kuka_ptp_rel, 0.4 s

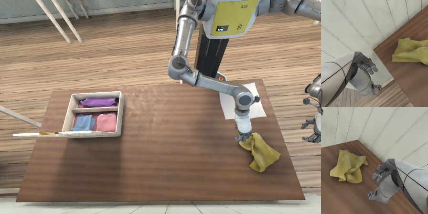R joints 74 34 -79 92 44 -67 75, 741 -21 122, 0 0 -100, 99 13 0, 38, tips 14 24 134, 25 78 135, 7 78 135, -11 79 132. L joints 80 64 -100 94 55 -38 67, 759 315 117, 0 0 -100, -100 8 0, 41, tips 14 -22 134, 25 -80 136, 6 -80 135, -11 -80 132. Torso joints 714. Base. Camera 996 -382 999, -44 -7 -89, 2 100 -9

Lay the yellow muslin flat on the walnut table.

R: PTP_REL {A1 -0.07, A2 -0.01, A3 -0.03, A4 -0.02, A5 -0.07, A6 0.06, A7 0.02}
R: GRIP(37.8)
L: PTP_REL {A1 0.34, A2 -7.76, A3 1.32, A4 -3.90, A5 -2.77, A6 -11.85, A7 15.29}
L: GRIP(45.0)
L: SET_thumb({thumb_x -0.2, thumb_y 1.4, thumb_z 0.0})
L: SET_index({index_x 0.0, index_y -2.0, index_z 0.0})
L: SET_middle({middle_x 0.0, middle_y -2.0, middle_z 0.0})
L: SET_ring({ring_x 0.0, ring_y -2.0, ring_z 0.0})
